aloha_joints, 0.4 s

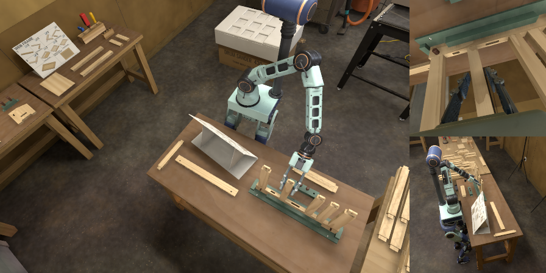R joints -92 45 -36 107 -47 25 113, 430 424 179, 71 -2 -71, 4 100 0, 46. Torso joints 364. Base. Camera 956 412 1353, -42 -37 -83, -53 84 -11
[-1.614, 0.781, -0.623, 1.873, -0.823, 0.428, 1.975, 0.33, 0.364, 0.000, 0.000, 0.000]

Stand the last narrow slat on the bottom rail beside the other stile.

[-1.667, 0.644, -0.592, 1.914, -0.781, 0.551, 1.915, 0.39, 0.364, 0.000, 0.000, 0.000]
